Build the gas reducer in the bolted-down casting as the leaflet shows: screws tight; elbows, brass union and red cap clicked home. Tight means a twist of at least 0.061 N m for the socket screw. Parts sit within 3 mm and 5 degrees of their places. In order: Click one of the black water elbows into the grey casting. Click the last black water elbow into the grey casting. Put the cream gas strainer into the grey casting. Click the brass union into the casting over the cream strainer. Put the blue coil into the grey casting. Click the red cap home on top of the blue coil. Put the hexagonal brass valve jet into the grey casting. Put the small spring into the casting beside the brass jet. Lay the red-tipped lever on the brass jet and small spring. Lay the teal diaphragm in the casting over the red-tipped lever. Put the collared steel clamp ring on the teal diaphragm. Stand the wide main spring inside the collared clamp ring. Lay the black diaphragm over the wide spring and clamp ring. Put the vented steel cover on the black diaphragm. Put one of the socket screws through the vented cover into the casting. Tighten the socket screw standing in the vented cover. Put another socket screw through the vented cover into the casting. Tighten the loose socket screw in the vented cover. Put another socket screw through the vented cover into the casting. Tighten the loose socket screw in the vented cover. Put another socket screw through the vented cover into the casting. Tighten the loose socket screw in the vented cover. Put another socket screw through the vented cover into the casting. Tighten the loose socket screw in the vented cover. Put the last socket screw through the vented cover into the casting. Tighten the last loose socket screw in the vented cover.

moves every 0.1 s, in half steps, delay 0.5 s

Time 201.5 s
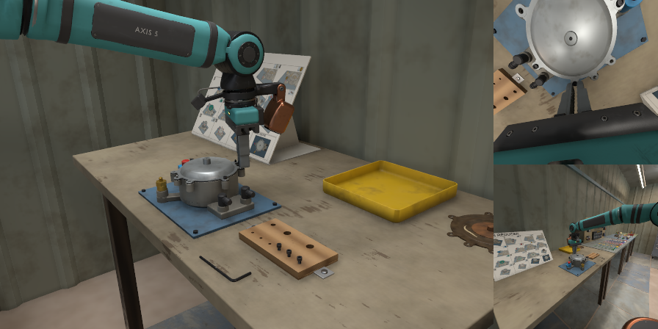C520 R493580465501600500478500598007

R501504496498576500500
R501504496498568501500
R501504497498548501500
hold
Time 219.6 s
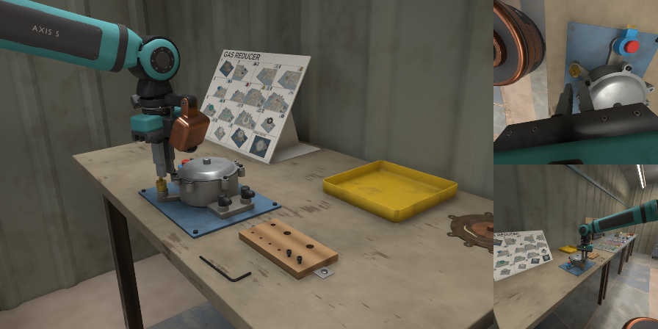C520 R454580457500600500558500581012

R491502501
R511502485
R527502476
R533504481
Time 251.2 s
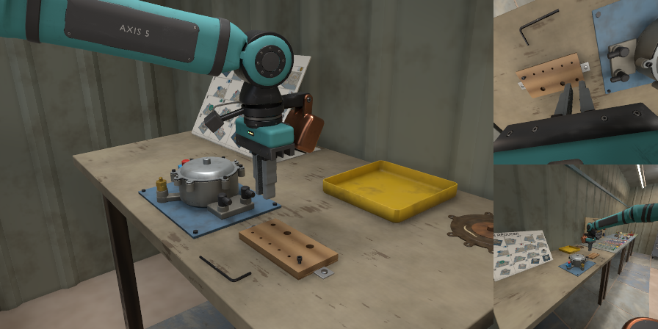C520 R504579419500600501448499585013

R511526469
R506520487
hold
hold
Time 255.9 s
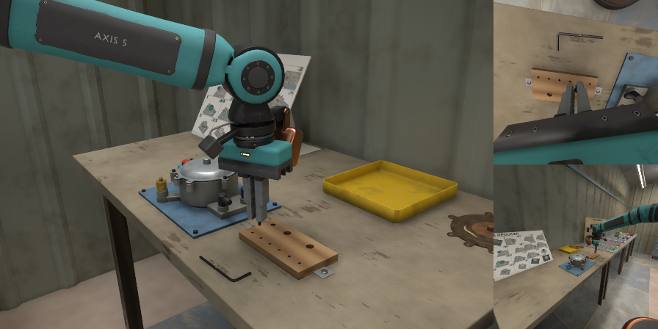C520 R497582411501600500414501551007

R427486587500444502500
R448492565502460502500
R468502538502474502500
R486510520
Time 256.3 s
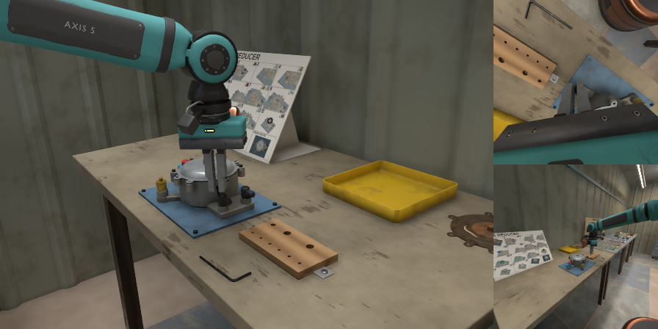C520 R482578428501600500401501514007

hold
R501510504
hold
hold
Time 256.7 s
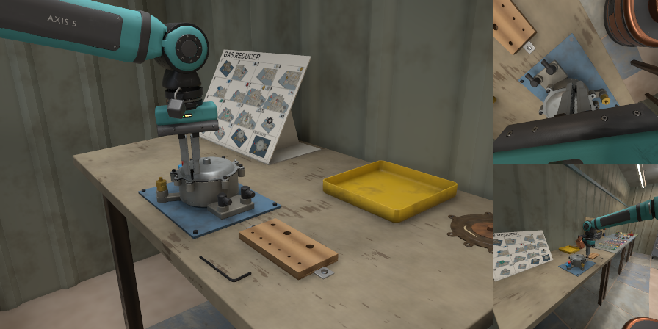C520 R468575444501600499402500479007

hold
hold
hold
hold
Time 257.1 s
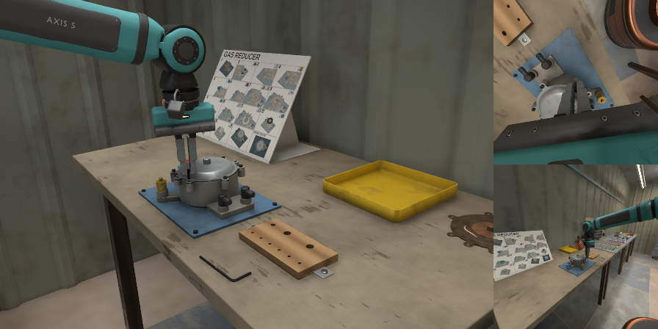C520 R467576446500600500403500475007

hold
R504504499
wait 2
R502506499500500498500
R502510499503500497500
R502512499
R502514499
R504514499
R502514500
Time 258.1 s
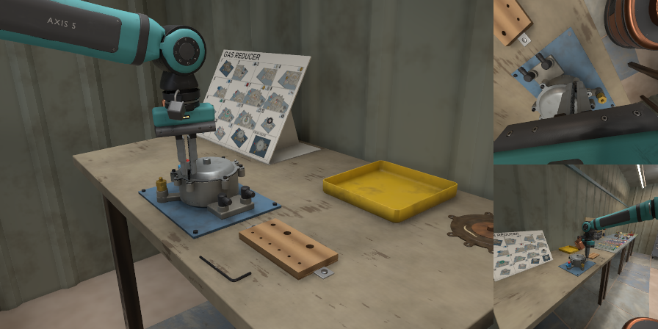C520 R467576446500600500403500475007

hold
R502508500
hold
hold
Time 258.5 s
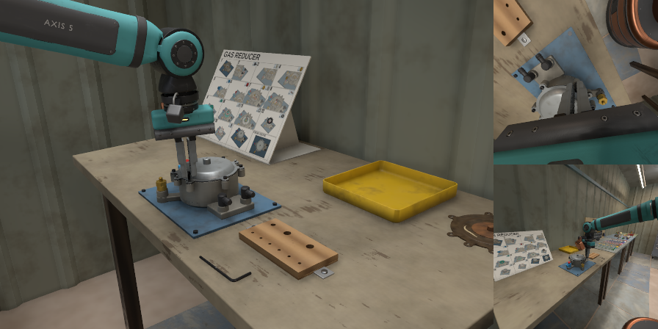C520 R467577446501600501403502475007

R504510499
R502516499500504500500
R502518500500518500500
R500514500500540500500
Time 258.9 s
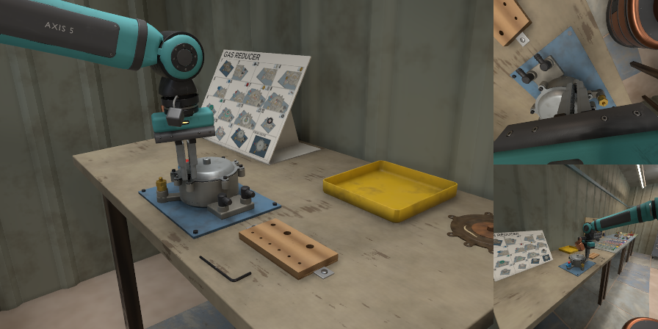C520 R467578446501600501403502475007

R500508500500566500500
R498508500500590500500
R498506502500608500500
R498506502500618500500
R498506502500624500500
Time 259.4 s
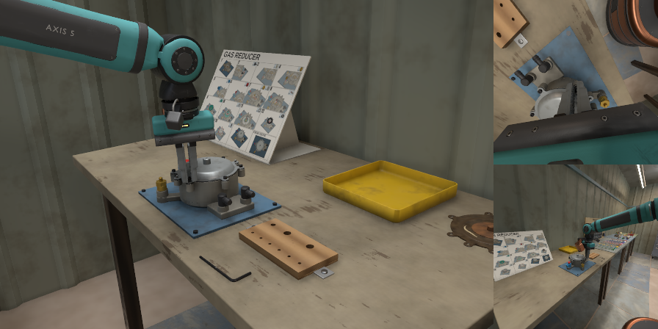C520 R467580446502600501402502479007

R499506503500624500500
R500506504500616500500
R501506504499604498506
R503506503499572499500
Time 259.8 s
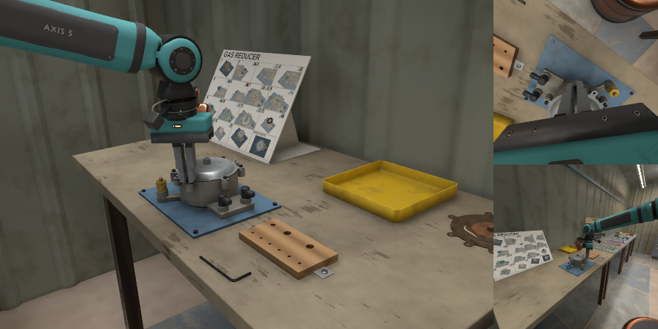C520 R466580446502600501403502525007

R502506501500542500500
hold
hold
R494502495
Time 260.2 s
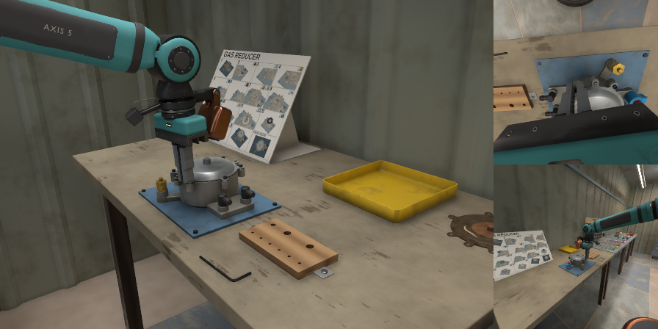C520 R465580446502600499437502578007

R487504490503500503500
R489504480
R500504471
R516504470
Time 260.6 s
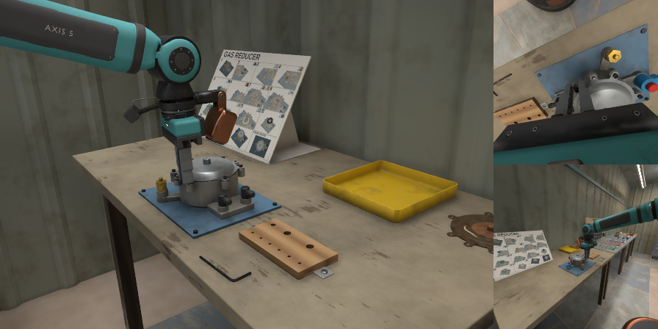C520 R465580447502600499458502591013

R529504476
R539504491
R546504505
R538504517
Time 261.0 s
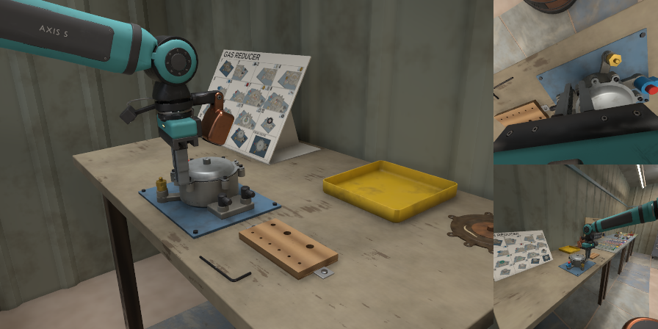C520 R463580445500600500459500591013

R522504519
R500502511
R483502499
R472504489
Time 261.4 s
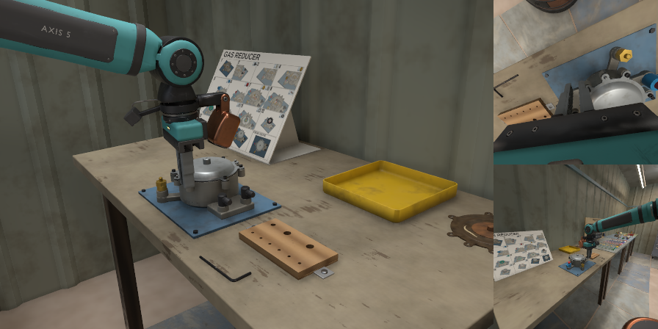C520 R467580442500600500459500591013

R467504485
R480502486
R498502490
R522502501
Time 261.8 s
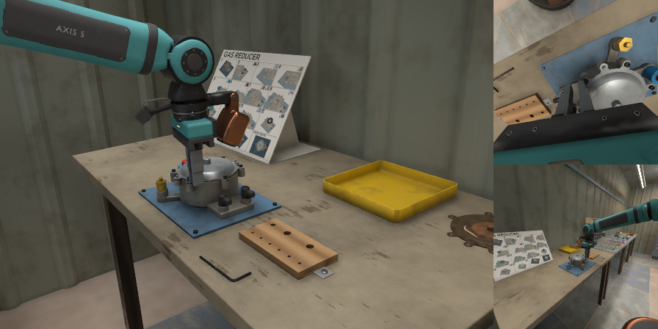C520 R470580444500600500459500591012

R537504510
R532504517
R520504518
R498502510
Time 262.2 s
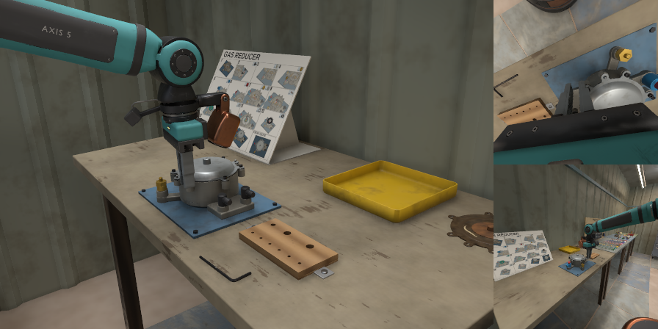C520 R466580442501600500459500591013

R483504499
R472504489
R467504485
R480504486
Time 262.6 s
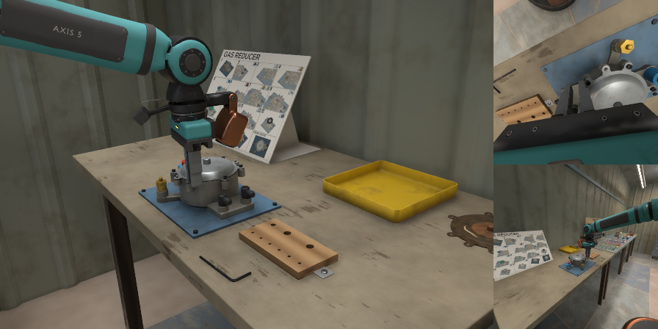C520 R470580443500600500459500591013

R498504490
R520504500
R535504509
R534504518
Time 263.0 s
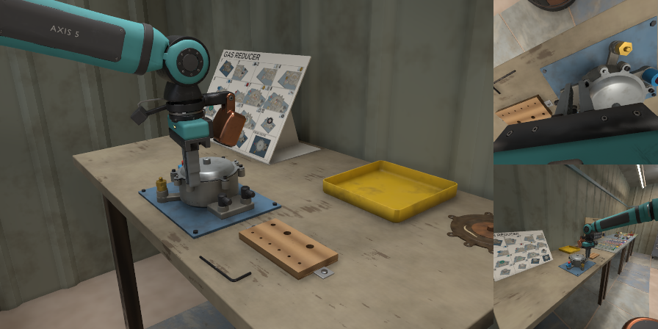C520 R468580443500600500459500591012

R520504518
R500502511
R483502499
R472502489
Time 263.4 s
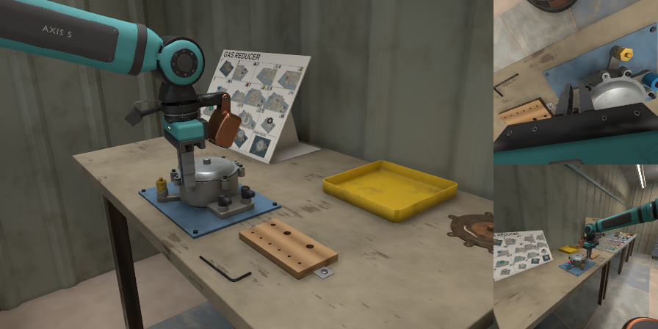C520 R467580442500600500459500591013

R466502487
R472502489
hold
hold
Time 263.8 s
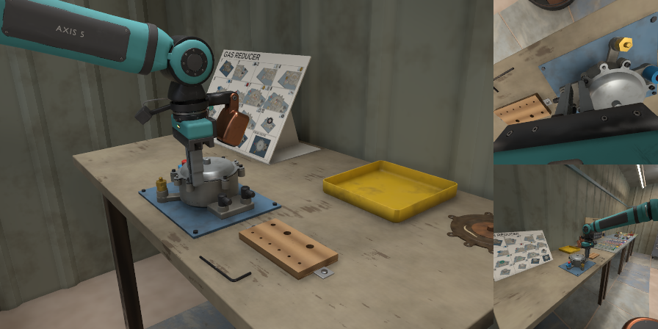C520 R470580444500600500459500591012

hold
R503504499
hold
hold
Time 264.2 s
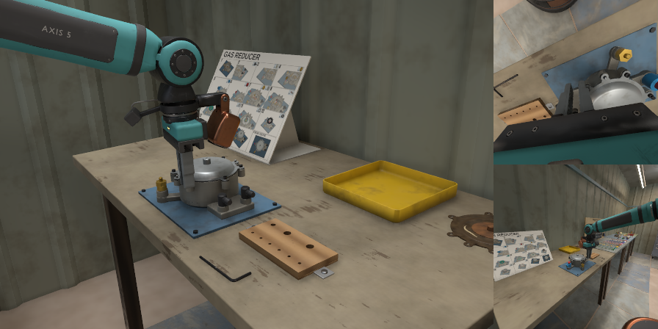C520 R466580442501600500459500591013

R508504497
R517504497
R530504502
R539504511
R534504518
R520504518
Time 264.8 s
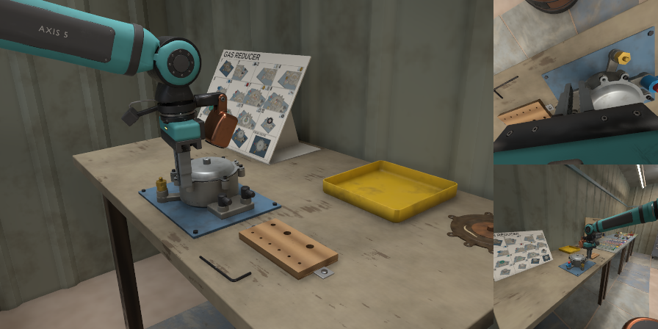C520 R465580442500600500459500591013

R500502509
R483502499
R472502489
R467502485
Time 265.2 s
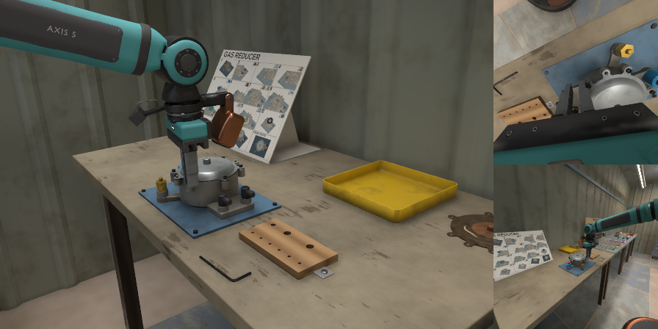C520 R469580442500600500459500591013

R478502486
R498502490
R522504501
R537506510
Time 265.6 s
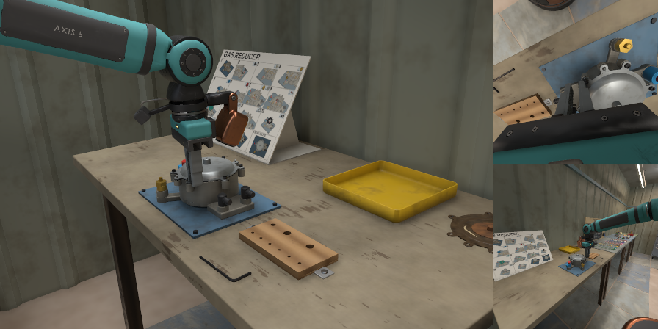C520 R469580443500600500459500591012

R534506518
R520504518
R498502510
R483502499
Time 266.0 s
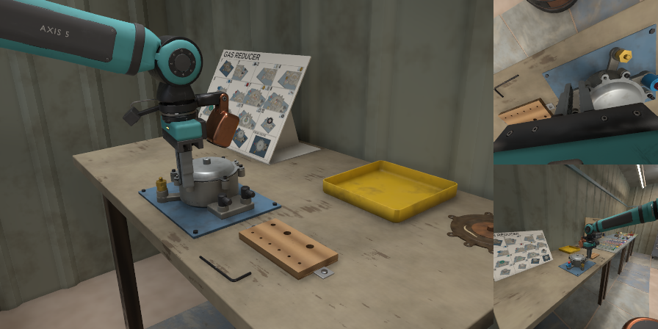C520 R466580441501600500459500591013

R472502489
R467502485
R480502486
R498502490
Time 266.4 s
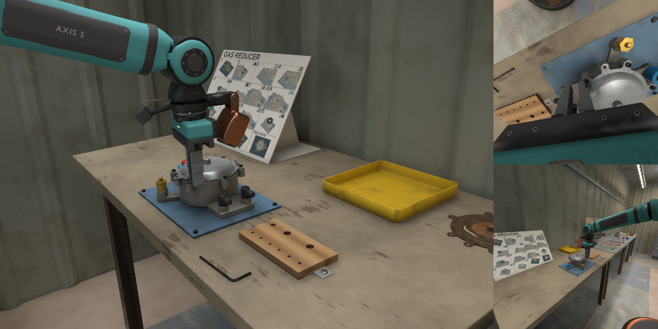C520 R470580444500600500459500591012

R522504501
R537506510
R534504518
R520504518
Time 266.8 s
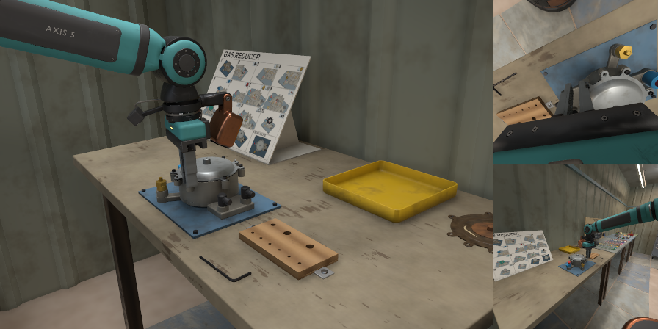C520 R467580442501600500459500591012

R498502510
R481504498
R472504489
R467504485
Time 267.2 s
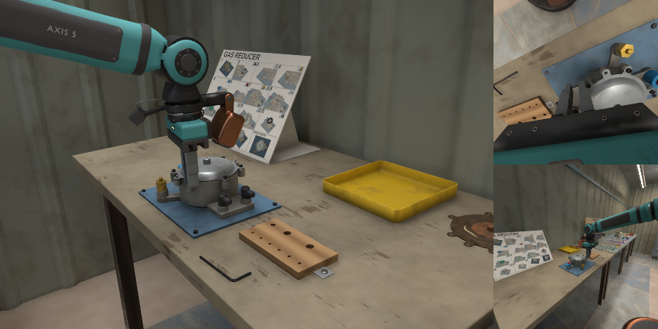C520 R469580442500600500459500591013

R480502486
R498502490
R520502500
R537504510
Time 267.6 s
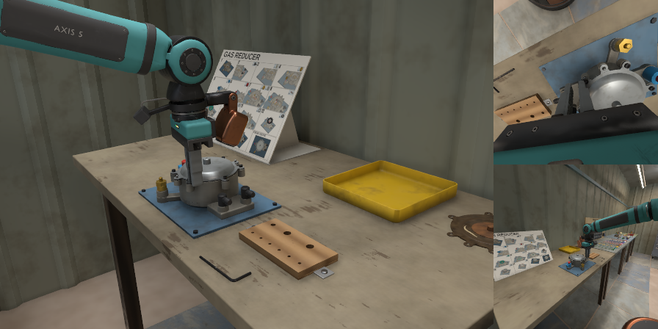C520 R469580443500600500459500591012

R534506518
R520504518
R498502510
R483502499
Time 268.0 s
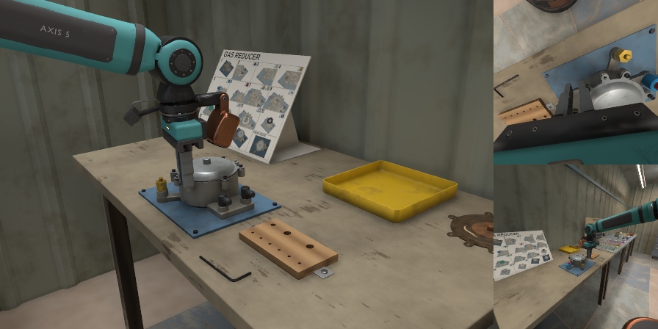C520 R466580441500600500459500591013

R472502489
R467502485
R480502486
R498504490
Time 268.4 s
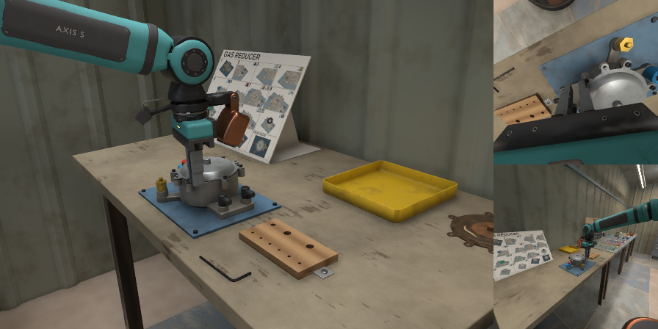C520 R470580444500600500459500591012

R522504501
R537504510
R534504518
R520504518
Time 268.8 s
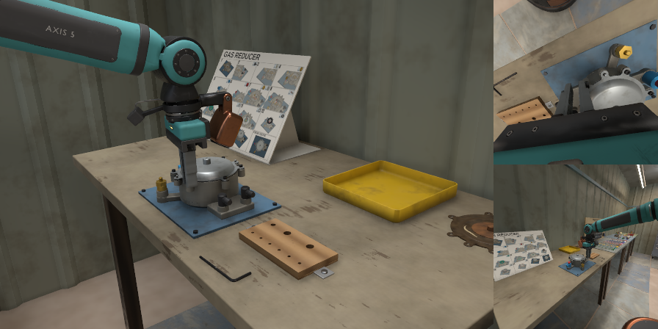C520 R467580442501600500459500591012

R498502510
R485504500
R482504496
hold
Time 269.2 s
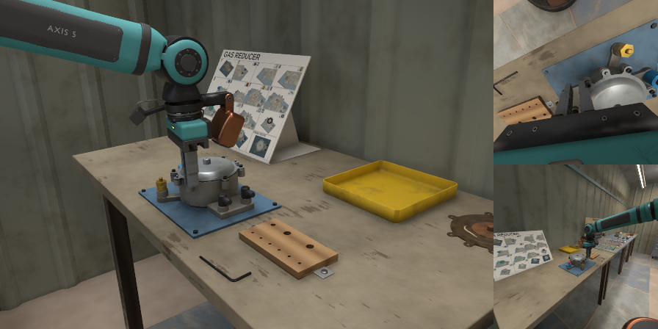C520 R469580442500600500459500591013

hold
hold
hold
R488502492
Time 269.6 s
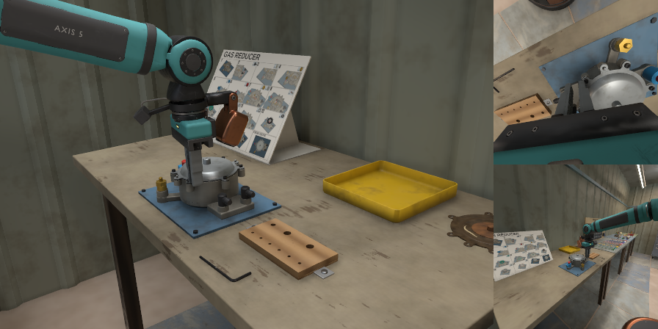C520 R470580443500600500459500591012

R481502485501498503500
R474502488501484503500
R477504496499466502500
R485506508499444502500
R492504514500428500500
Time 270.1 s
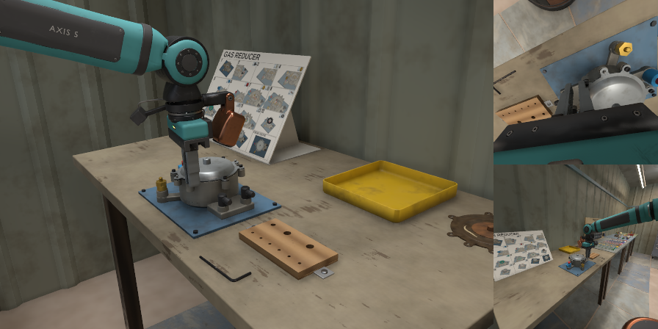C520 R469580443501600500459501591012

R499502513500418500500
R504502511500412500500
R510502510500414500500
R516504510501420502500
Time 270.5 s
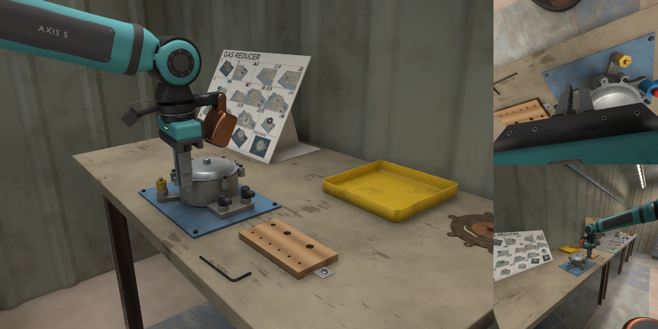C520 R465580442500600500450500587013

R515504512501436502500
R512504512501454502500
R508504510500472500500
R506504506500486500495
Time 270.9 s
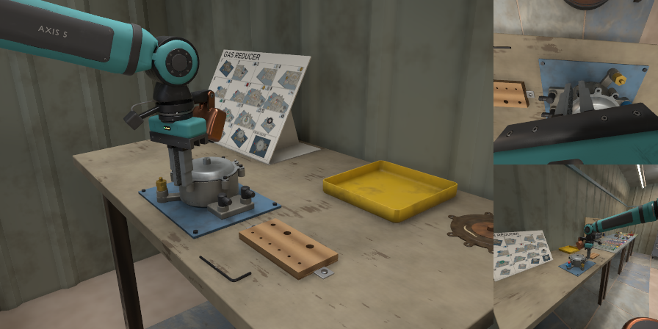C520 R464580444500600500418500558013

hold
R504504501500500500497
hold
hold
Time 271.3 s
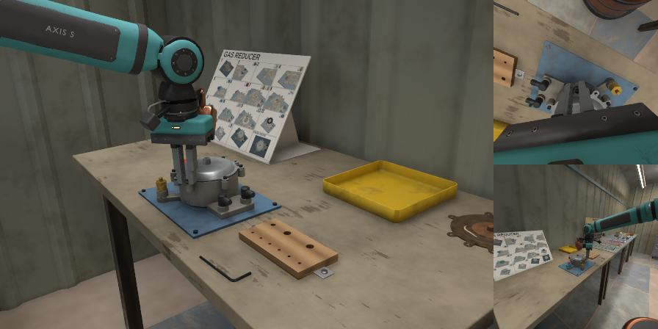C520 R466580445500600500404500527013

R502504501500512500500
R502504501500526500500
R502504501500546500500
R501504502500560500500
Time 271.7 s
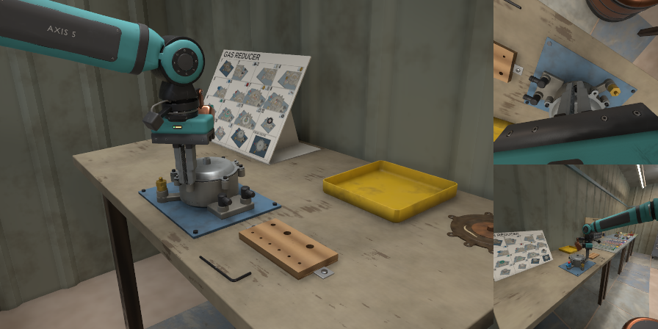C520 R466580446500600500403500523007

R501504504500572500500
R502504504500578500500
R502504504500582500500
R501504502500582500500
R501504502502578499500
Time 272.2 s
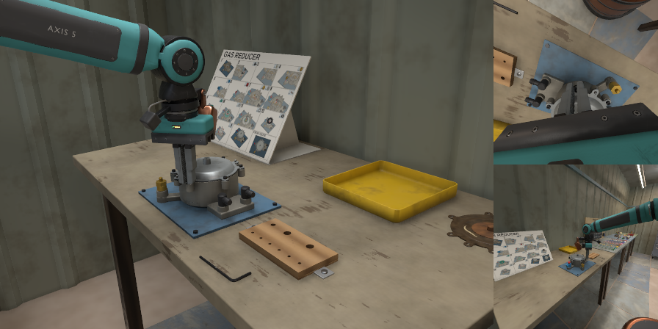C520 R466580446500600500405500532007

R501504501501570499500
R502504501500548500500
R503504499498528499497
hold
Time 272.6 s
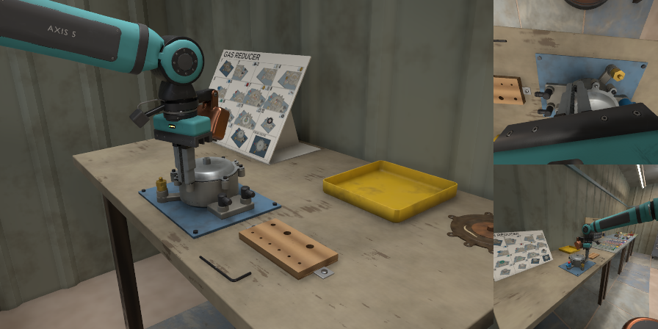C520 R465580446499600500424500566007

hold
hold
hold
hold
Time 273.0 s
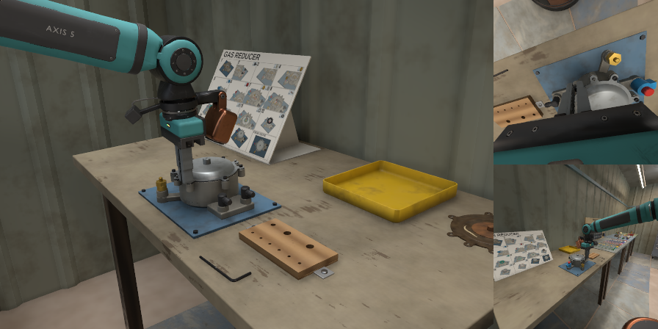C520 R465580447500600501454499589006

hold
R503504499500502500507
hold
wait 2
R497504497
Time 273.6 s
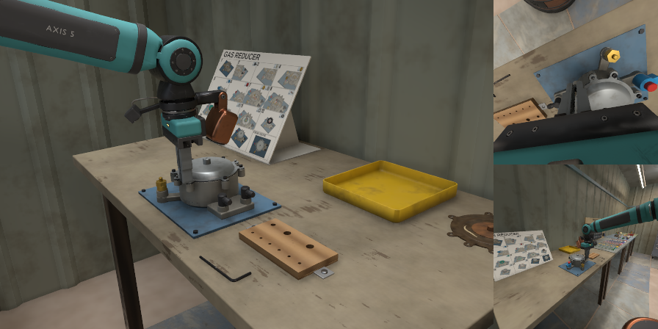C520 R465580447500600500458500591006

R488502492
R487502485
R494502475
R507504470
R522504470
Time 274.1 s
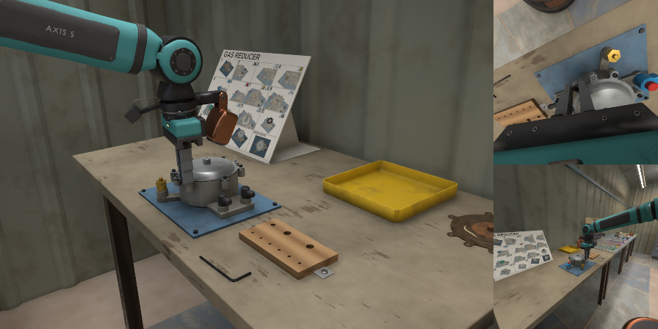C520 R465580447500600500459500591013

R524504480
R514504493
hold
R507502499
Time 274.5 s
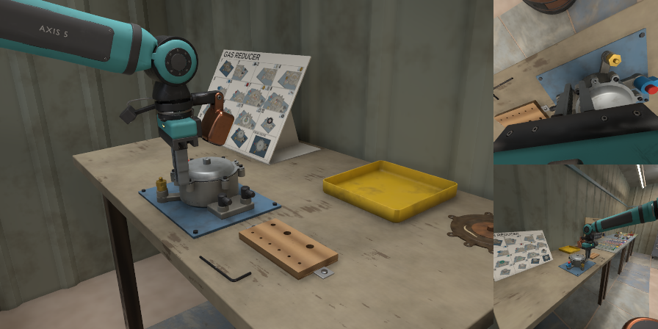C520 R463580445500600500459500591013

R520502500
R534504507
R537504515
R529506519
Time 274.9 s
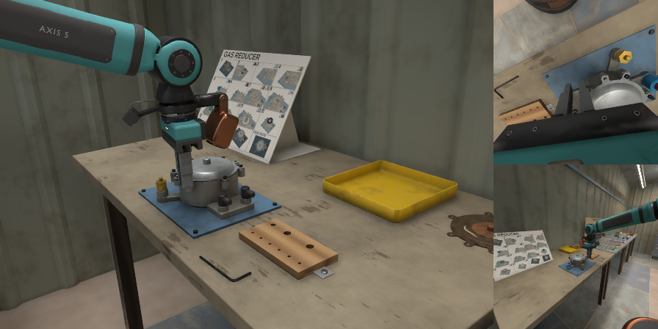C520 R466580441500600500459500591013

R509502515
R489502504
R482504496
hold
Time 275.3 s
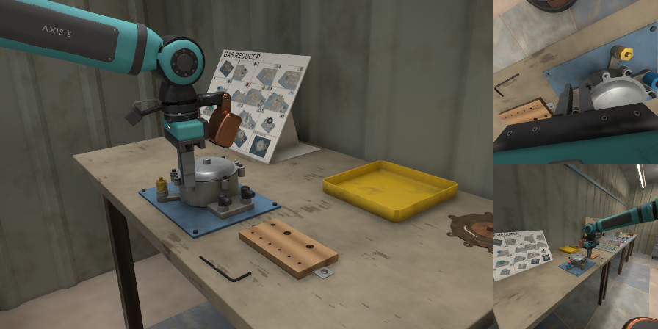C520 R467580441500600500459500591013

hold
hold
hold
R490502493
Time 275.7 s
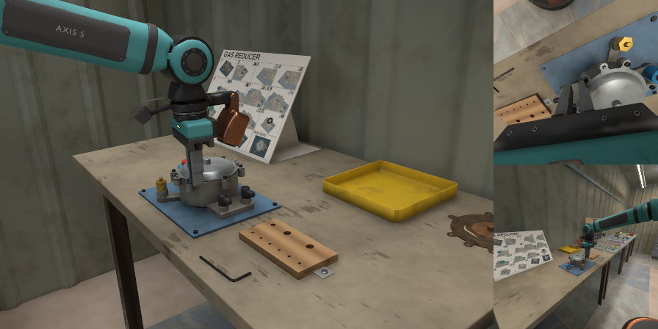C520 R470580444501600500459500591012

R482502486501496503500
R474502489501484503500
R477504498499466502500
R485504508499444502500
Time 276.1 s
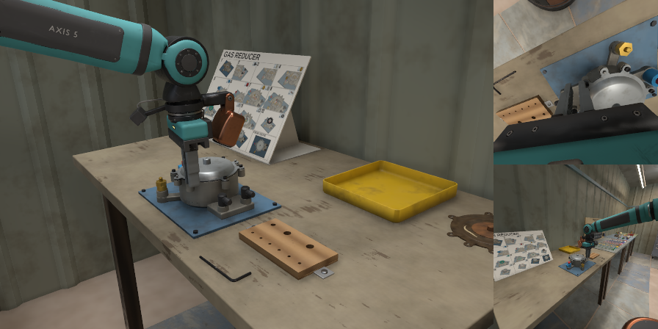C520 R468580443501600500459501591012

R493504514500428500500
R499502513500416500500
R504502511500412500500
R510504510500414500500
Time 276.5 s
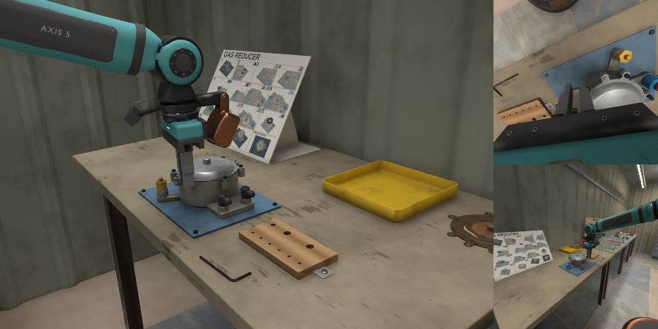C520 R465580441500600500456500590013

R516504510501420502500
R515504512501436502500
R512504512501454502500
R508504510500474500500
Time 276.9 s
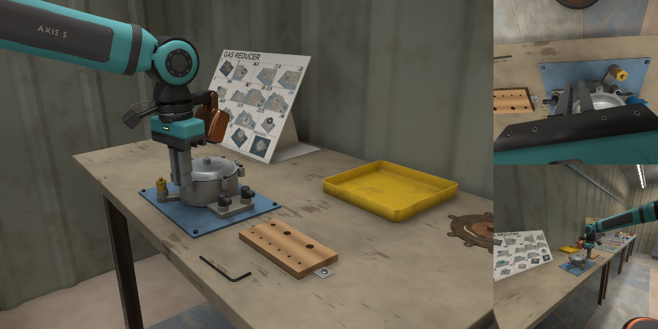C520 R464580443500600500426500567013

R506504506500486500495
hold
R504502501500498500497
hold
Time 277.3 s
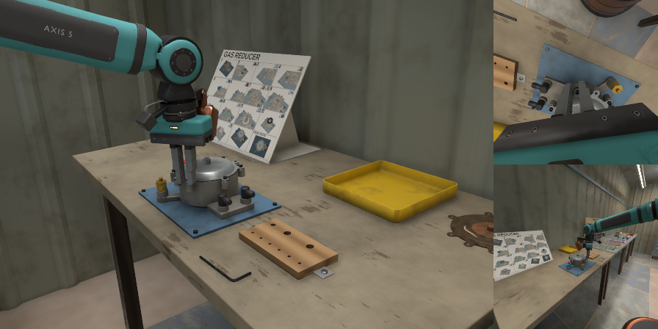C520 R466580445500600500405500532013

R504502501500504500500
R502502501500514500500
R502502501500528500500
R502502501500546500500
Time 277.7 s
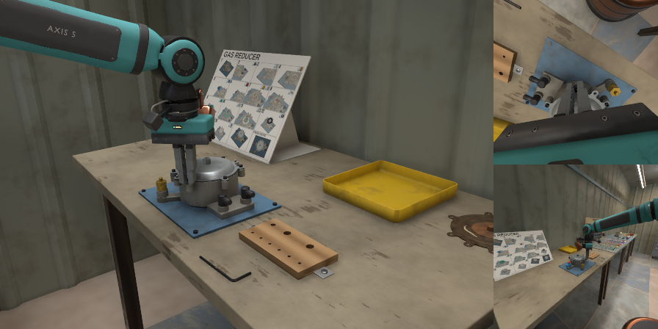C520 R466580446500600500403500523007

R501502502500560500500
R501502502500572500500
R501502502500578500500
R501502502502582499500
